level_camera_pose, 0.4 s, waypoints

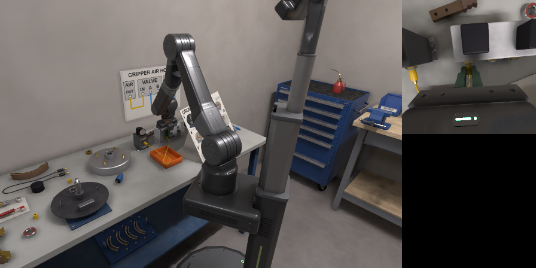R -180 655 1265, -13 96 24, 73 -7 68, 12. Base. Camera 1568, 2 45 89, 100 -4 0
R455664566487596524573493568012 B500500500

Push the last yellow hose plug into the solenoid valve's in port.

R455664566488596524573493568027
